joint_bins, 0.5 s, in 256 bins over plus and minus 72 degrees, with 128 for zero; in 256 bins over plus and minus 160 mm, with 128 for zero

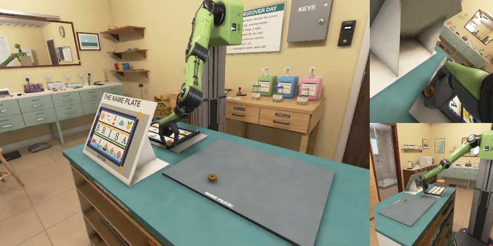R joints 32 35 22 -83 125, 335 -587 37, -1 1 -100, -88 -47 1, 22, tips 15 21 124, 15 73 125, 6 44 74, -10 40 66. Torso joints 933. Base. Camera 1005 -930 367, -80 51 -32, 54 84 -3

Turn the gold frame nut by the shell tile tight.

88 132 188 138 62 58 128 128 128 128 128 128 128 128 128 128 128 128 128 128 128 128
